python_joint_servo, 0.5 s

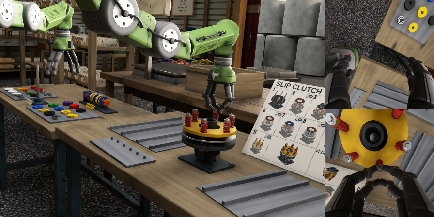R joints 12 39 19 43 136 126 34, 646 -322 988, 0 0 -100, 1 100 0, 9, tips 18 -12 145, 18 12 145, -18 5 145, -18 -4 145. L joints 22 37 37 27 135 127 -62, 622 415 1036, 1 0 -100, 100 9 1, 126, tips 19 74 147, 18 -74 147, -18 -74 146, -18 74 147. Torso joints 820. Base. Camera -482 -799 1250, 83 52 -22, 54 -84 6
right.servo_j([0.218, 0.689, 0.330, 0.743, 2.371, 2.193, 0.591])
right.gripper.move(0.009)
right.move_thumb(0.018, -0.012, 0.145)
right.move_index(0.018, 0.012, 0.145)
right.move_middle(-0.018, 0.005, 0.145)
right.move_ring(-0.018, -0.004, 0.145)
left.servo_j([0.386, 0.648, 0.652, 0.478, 2.362, 2.211, -1.081])
left.gripper.move(0.126)
left.move_thumb(0.019, 0.074, 0.147)
left.move_index(0.018, -0.074, 0.147)
left.move_middle(-0.018, -0.074, 0.146)
left.move_ring(-0.018, 0.074, 0.147)
torso.move(0.820)
base.move(0.000, 0.000, 0.000)

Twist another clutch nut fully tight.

right.servo_j([0.221, 0.701, 0.304, 0.759, 2.363, 2.196, 0.788])
right.gripper.move(0.000)
right.move_thumb(0.018, 0.018, 0.127)
right.move_index(0.018, -0.028, 0.117)
right.move_middle(-0.018, -0.035, 0.112)
right.move_ring(-0.018, 0.036, 0.111)
left.servo_j([0.386, 0.651, 0.649, 0.477, 2.363, 2.209, -1.080])
left.move_thumb(0.018, 0.073, 0.148)
left.move_index(0.018, -0.073, 0.147)
left.move_middle(-0.018, -0.075, 0.146)
left.move_ring(-0.018, 0.075, 0.146)
